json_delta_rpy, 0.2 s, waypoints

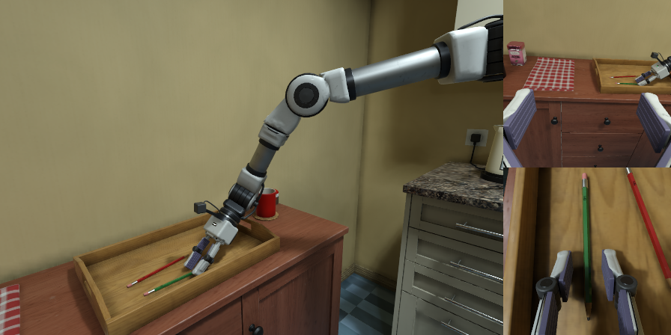R 718 -244 28, 52 53 -67, 71 -71 0, 30. L 596 345 321, 66 -75 -7, -75 -66 5, 96. Camera 522 342 412, 8 -97 -22, -100 -8 -2

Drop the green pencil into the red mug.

{"right": {"position": {"x": 0.4, "y": 0.4, "z": -1.6}, "rotation": {"roll": -0.1, "pitch": 0.1, "yaw": -0.1}}, "left": {"position": {"x": -0.1, "y": 0.2, "z": -0.2}, "rotation": {"roll": 0.1, "pitch": 0.0, "yaw": 0.0}}}
